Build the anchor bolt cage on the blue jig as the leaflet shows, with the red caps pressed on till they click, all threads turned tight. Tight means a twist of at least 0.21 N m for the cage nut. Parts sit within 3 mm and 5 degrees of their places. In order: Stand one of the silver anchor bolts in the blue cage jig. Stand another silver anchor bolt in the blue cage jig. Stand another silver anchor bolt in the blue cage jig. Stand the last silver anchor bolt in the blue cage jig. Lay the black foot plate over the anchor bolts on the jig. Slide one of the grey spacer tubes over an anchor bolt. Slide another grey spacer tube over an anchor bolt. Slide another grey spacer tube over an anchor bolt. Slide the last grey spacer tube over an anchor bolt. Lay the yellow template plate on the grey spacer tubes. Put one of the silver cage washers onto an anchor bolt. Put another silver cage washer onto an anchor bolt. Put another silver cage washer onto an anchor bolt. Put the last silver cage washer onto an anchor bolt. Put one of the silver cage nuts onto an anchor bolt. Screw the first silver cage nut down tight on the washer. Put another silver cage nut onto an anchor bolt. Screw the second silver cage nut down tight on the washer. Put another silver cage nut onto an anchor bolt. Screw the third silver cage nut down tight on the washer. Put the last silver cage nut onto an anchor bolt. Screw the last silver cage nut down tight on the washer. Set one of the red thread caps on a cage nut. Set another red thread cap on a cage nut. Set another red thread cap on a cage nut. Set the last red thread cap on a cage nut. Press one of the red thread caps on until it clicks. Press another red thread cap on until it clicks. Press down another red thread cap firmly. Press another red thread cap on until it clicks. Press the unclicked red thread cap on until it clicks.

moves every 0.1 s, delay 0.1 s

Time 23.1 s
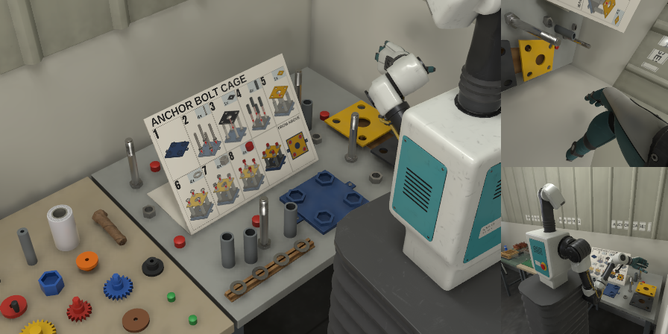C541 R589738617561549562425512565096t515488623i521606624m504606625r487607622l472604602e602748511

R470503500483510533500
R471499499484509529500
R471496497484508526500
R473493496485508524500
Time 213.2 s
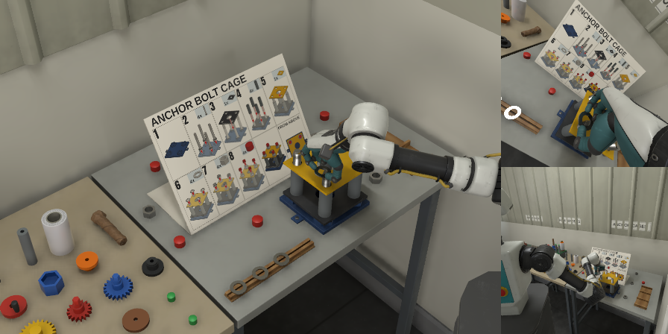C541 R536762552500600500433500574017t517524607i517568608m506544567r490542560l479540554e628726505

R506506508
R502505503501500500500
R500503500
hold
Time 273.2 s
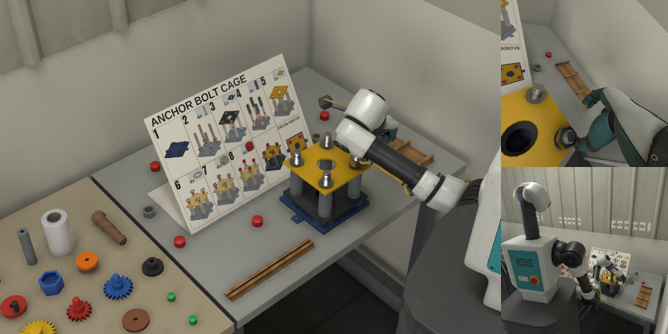C541 R564767576500600500547500588071t508506624i524592626m506592625r490540566l479539560e610747504

R489499496t505494500
Rt507497500
Rt504501501
Rt502503501
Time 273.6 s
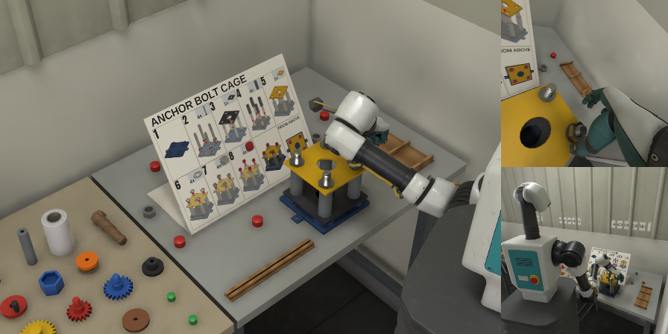C541 R560768575500600500547500588079t514498624i524592626m506592625r490540566l479539560e605747502

hold
hold
R495499508
R493499517
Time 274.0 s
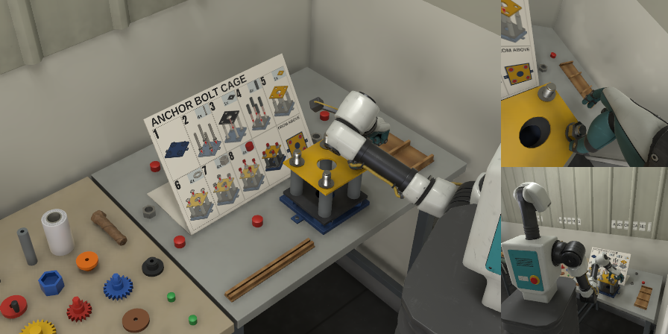C541 R560768575500600500547500588076t515501625i524592626m506592625r490540566l479539560e605747502

R497499523
R507499522t501504500
R516499515t500507501
R523499506t498508501
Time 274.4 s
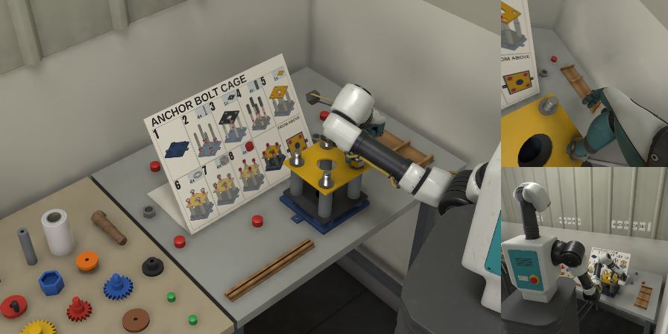C541 R559768583500600500547500588081t519496624i524592626m506592625r490540566l479539560e604745508

R523499492t495507500
R519499482t491504500
R507498475t491499499
R495499475t493495499
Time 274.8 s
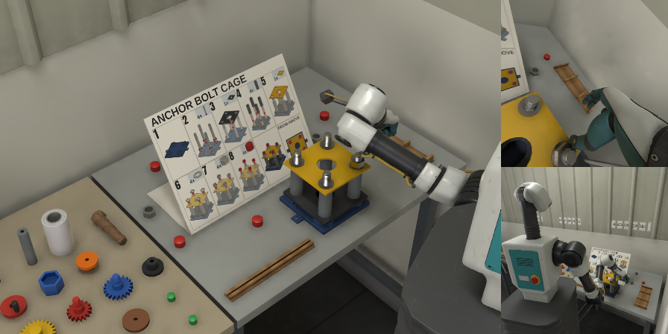C541 R567768580500600500547500588068t514510625i524592626m506592625r490540566l479539560e613746508

R483500482t497492499
R477500492t500491500
R477500506t504492500
R483500515t506495500
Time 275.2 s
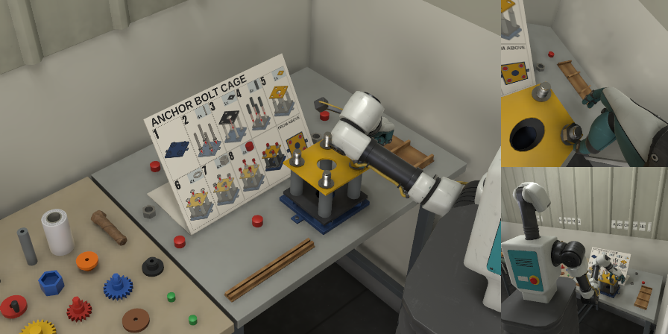C541 R560768576500600500546500589078t507499623i524592626m506592625r490540566l479539560e606746504

R495499521t508499501
R506498522t507503501
R516498515t504506501
R523498505t500509501
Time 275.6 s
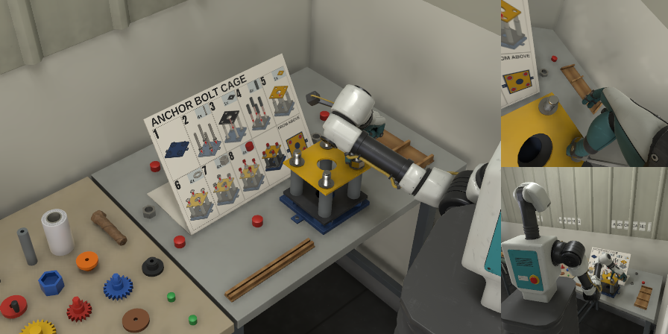C541 R559769583500600500547500588083t519494624i524592626m506592625r490540566l479539560e604745508

R523499492500500499500t496509501
R518499482t492506500
R507499476t490500500
R495500475t491495499
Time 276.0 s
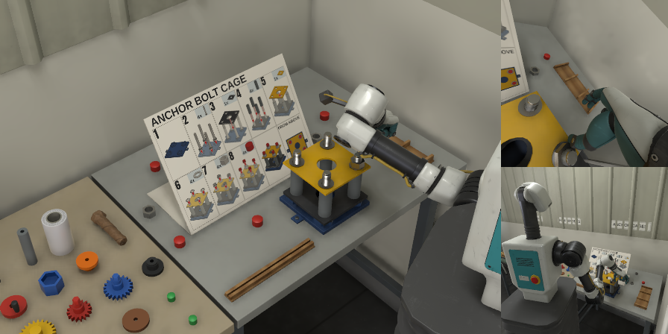C541 R567768582500600500547500588068t519509625i524592626m506592625r490540566l479539560e612746509

R483500482t494492499
R478500490t498490499
R481499495t502490500
R489499497t506493500
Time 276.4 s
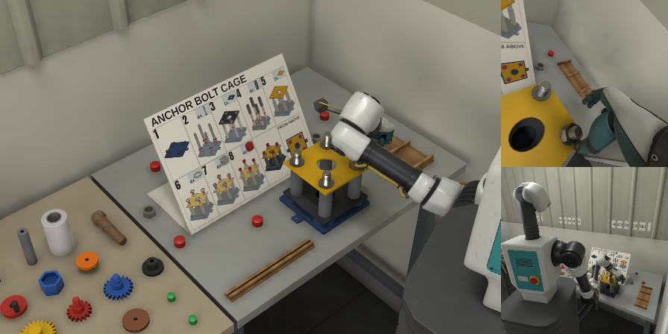C541 R562769576500600500547500588075t507502623i524592626m506592625r490540566l479539560e608747503

R496499498t507498501
R500499498t504502501
hold
Rt501503500
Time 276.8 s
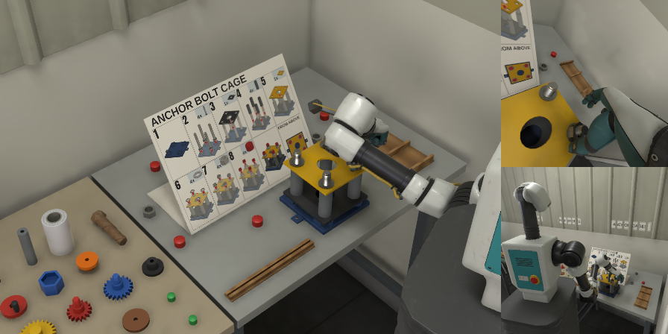C541 R560769575500600500547500588078t515499624i524592626m506592625r490540566l479539560e605747502

Rt500502500
hold
R499499498500499500500t500505500i500495500m500494500
R498499495500492500500t500511500i500489500m500488500
R496498491500485500500t500511500i500490500m500488500
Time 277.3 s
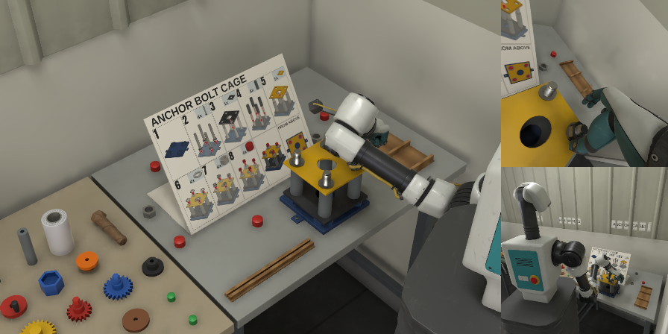C541 R560769575500600500546500589074t515502625i524591626m506591626r490540566l479539560e605747502

R495498488500480500500t500497500i500489500m500488500
R494498488500479500500i500496500m500495500
R495499490500479500500i500495500m500496500
R496498493500478501500t500506500i500498499m500498499r500500499
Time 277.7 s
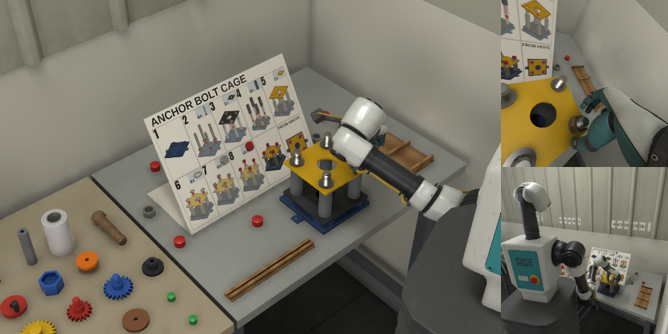C541 R558769571501600500522500598058t515503625i523578626m506576626r490540566l479539560e610749497

R498498496500471501500t501522499i499492499m500492498r500500497l500500498
R500499498500462500500t500509500i500498500m500499500r500500499l501500500
R500499499500457500500i500499500m500500501r500500501l500500501
R500498499500456501500t500515497i500493499m500495499r500500499l500500499
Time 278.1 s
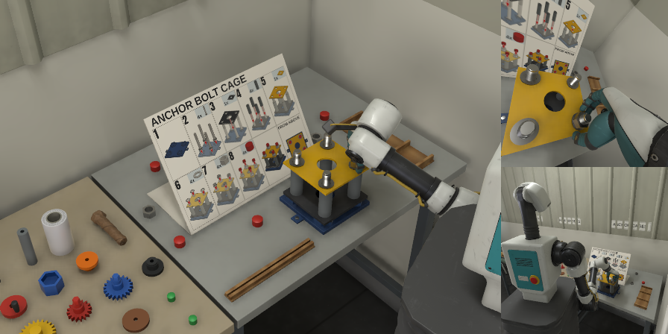C541 R557769570501600500487500599039t516518624i523572625m506571624r490540565l479539558e618750498

R500498499500456501500t500505500i500501500m500501500r500500501l500500501
R500498499500455500500t500509499i500498500m500498499r500500499l501500500
R499499498499455500500t500495501i501505501m500505501r500500501
R499499498499456500500i501503501m500503501
